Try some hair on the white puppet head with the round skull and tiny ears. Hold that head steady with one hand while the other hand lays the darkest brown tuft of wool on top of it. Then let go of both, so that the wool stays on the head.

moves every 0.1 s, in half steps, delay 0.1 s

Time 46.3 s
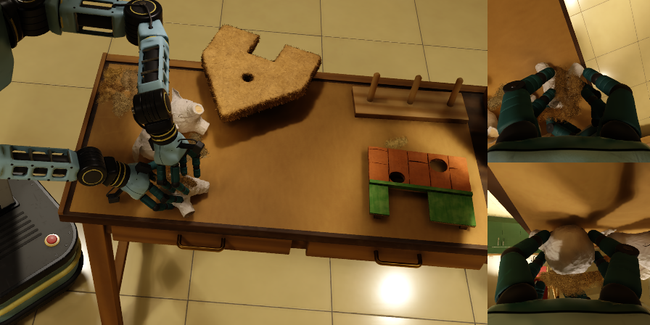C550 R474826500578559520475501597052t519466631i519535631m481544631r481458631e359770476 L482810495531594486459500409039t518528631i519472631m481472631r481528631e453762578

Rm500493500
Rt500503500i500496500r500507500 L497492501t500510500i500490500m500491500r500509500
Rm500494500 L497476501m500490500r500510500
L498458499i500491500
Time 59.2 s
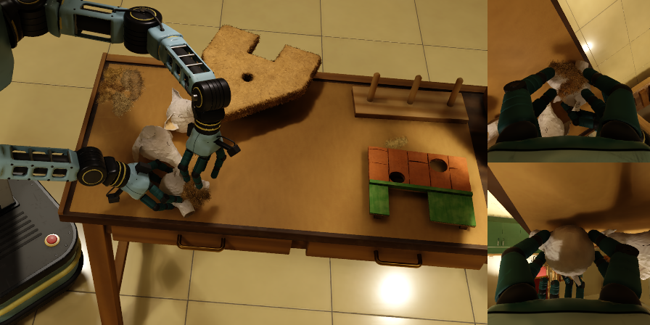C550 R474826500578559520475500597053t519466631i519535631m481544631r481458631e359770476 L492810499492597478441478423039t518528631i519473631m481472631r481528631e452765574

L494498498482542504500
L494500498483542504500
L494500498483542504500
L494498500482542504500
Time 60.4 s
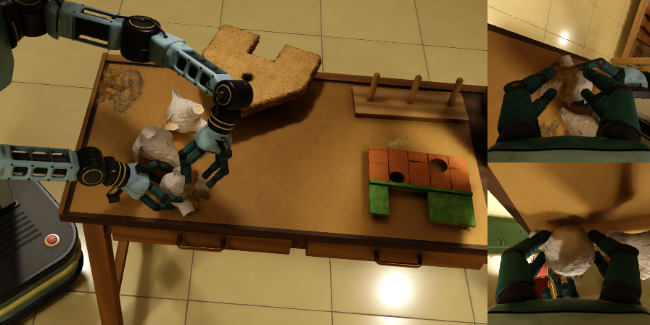C550 R474826500578559520475500597053t519466631i519535631m481544631r481458631e359770476 L490810498467587464411459482039t518528631i519473631m481472631r481528631e451767569

hold
hold
L493506502499502504500
L491514501497502507500
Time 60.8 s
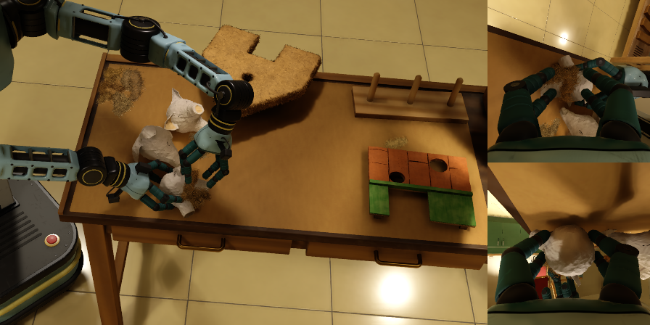C550 R474826500578559520475500597053t519466631i519535631m481544631r481458631e359770476 L490810498466587464411459483039t518528631i519473631m481472631r481528631e451767569

L489522502498502510500
L489522502498502512500
L489520500496504509500
L489516500496502509500
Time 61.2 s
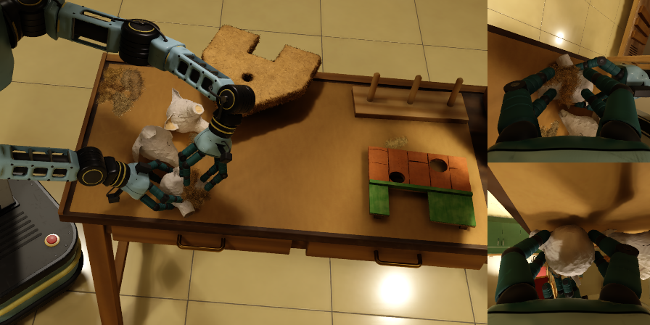C550 R474826500578559520475500597053t519466631i519535631m481544631r481458631e359770476 L489813498461585464413454485039t518528631i519473631m481472631r481528631e451769567

L491510501498502506500
hold
hold
hold
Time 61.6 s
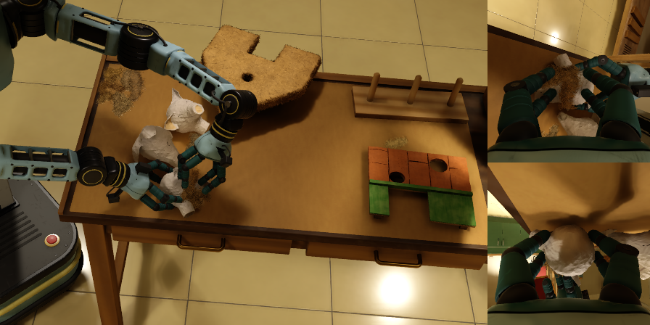C550 R474826500578559520475500597053t519466631i519535631m481544631r481458631e359770476 L488815498457582463415450487039t518528631i519473631m481472631r481528631e450770565

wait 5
Lt500495500i500506500m500505500r500495500
hold
Lt500495500i500506500m500505500
Lt500495500i500506500m500505500r500496500
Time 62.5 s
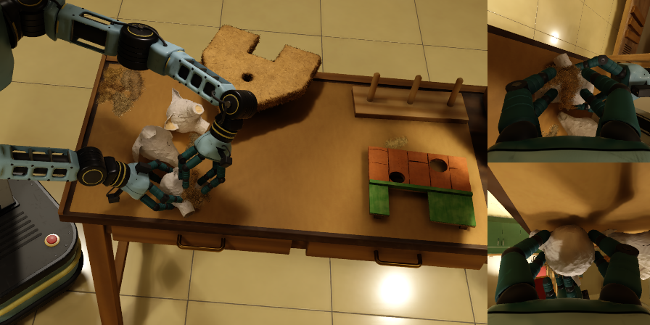C550 R474826500578559520475500597053t519466631i519535631m481544631r481458631e359770476 L488815498457583463415450487032t518524631i519476631m481475631r481525631e450770565

Lt500495500i500506500m500505500r500496500
Lt500495500i500506500m500505500r500496500
Lt500495500i500506500m500505500r500496500
Lt500495500i500506500m500505500r500496500
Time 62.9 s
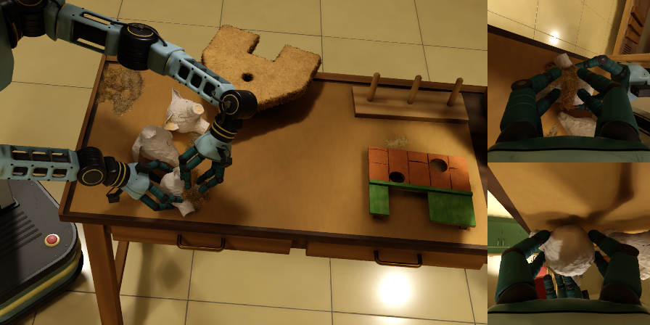C550 R474826500578559520475500597053t519466631i519535631m481544631r481458631e359770476 L488815498457583463415450487020t518519631i519483631m481481631r481521631e450770565

Lt500495500i500506500m500505500r500496500
Lt500495500i500506500m500505500r500496500
Lt500495500i500506500m500505500r500496500
Lt500495500i500506500m500505500r500496500
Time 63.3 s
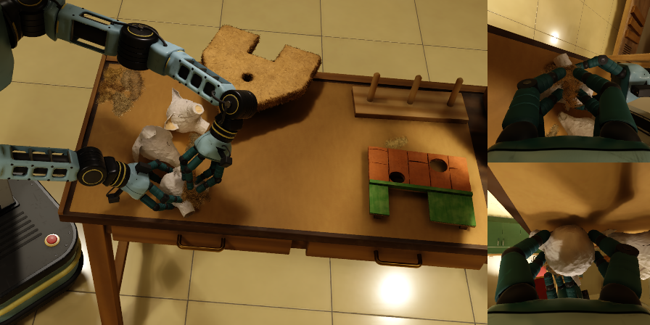C550 R474826500578559520475500597053t519466631i519535631m481544631r481458631e359770476 L488815498457583463415450487007t518513631i519489631m481486631r481517631e450770565

Lt500495500i500506500m500505500r500496500
Lt500495500i500506500m500505500r500501500
Lt500495500i500506499m500505500
Lt500494500m500505500
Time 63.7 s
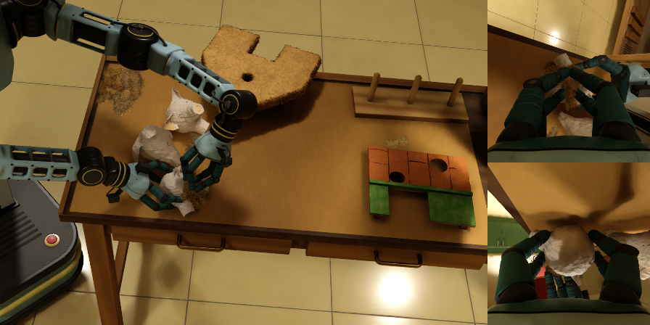C550 R474826500578559520475500597053t519466631i519535631m481544631r481458631e359770476 L488815498457583463415450487000t518508631i519494632m481492631r481513631e450770565

Lt500493499m500506499
Lm500506499
Lt500490495i500515493m500510495r500490496
Lt500482490i500529483m500521487r500476489
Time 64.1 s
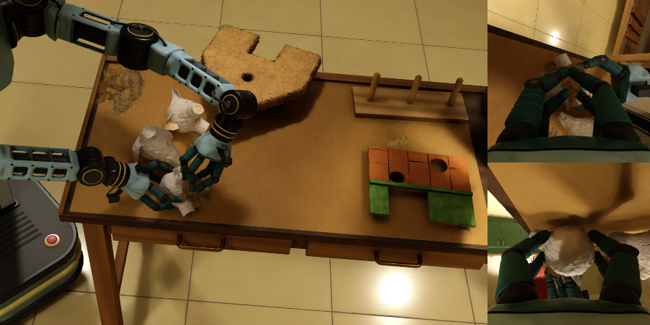C550 R474826500578559520475500597053t519466631i519535631m481544631r481458631e359770476 L488815498457583463415450487000t518505633i519493633m481497631r481516631e450770565

Lt500474482i500540470m500531475r500464478
Lt500472481i500542466m500534472r500462475
hold
Lt500474482
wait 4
L502478501503498493500
L513460500503496486500
L522446504506494479500
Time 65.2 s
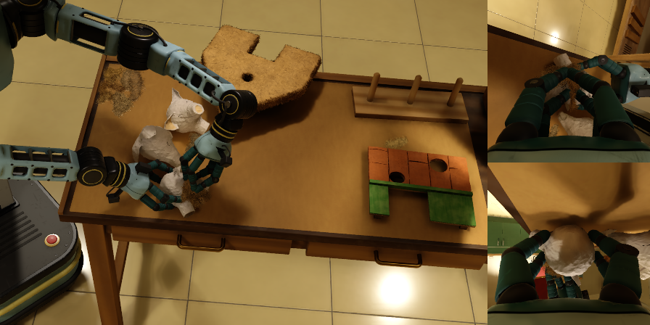C550 R474826500578559520475500597053t519466631i519535631m481544631r481458631e359770476 L488815498458583463414451486000t518503631i519494633m481499630r481514630e450769565

L530444507507494477500
L536452513509494471500
L541462517510494467500
L543472522511494466500
